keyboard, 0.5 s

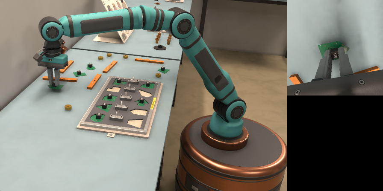R -333 610 1311, 1 100 0, -97 0 22, 15. Camera 647, 3 44 90, 100 -6 0

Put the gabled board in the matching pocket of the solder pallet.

> d100 r21 s53 q1 x15
